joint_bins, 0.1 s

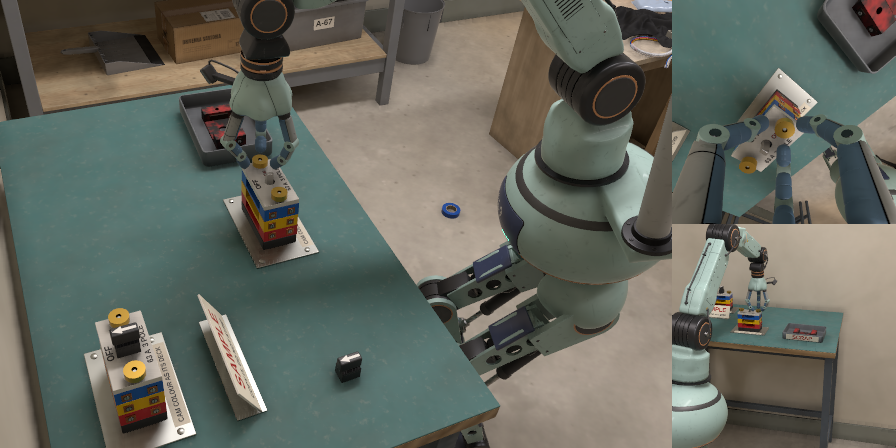R joints -14 25 82 -3 64 163, 521 126 120, 0 0 -100, -85 -52 0, 36, tips 0 -28 147, 22 12 146, -22 12 147. Torso joints 215. Camera 505 1014 796, -9 -73 -68, -100 5 9

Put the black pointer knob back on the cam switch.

125 127 126 127 131 126 26 128 130 127 124 126 127 131 126 127 128
